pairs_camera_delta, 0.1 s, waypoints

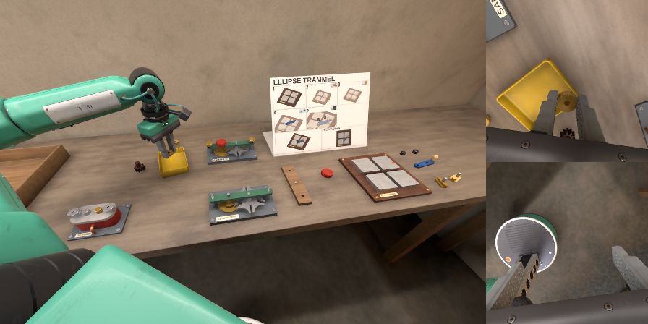R 527 56 43, 0 75 66, 91 27 -31, 110. L -240 -34 592, -1 75 66, -42 60 -68, 24. Base. Head 24 41. Camera 1332, 0 -75 -66

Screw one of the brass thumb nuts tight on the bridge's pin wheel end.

R: position x=+0 y=+0 z=+0 rotation rx=+0.1 ry=+0.0 rz=+0.0 | L: position x=+120 y=+73 z=-83 rotation rx=-0.6 ry=+16.5 rz=+14.2 grip=-10 | base forward=+0 left=+0 turn_left=+0.0 | head pan=-0.9 tilt=-0.1
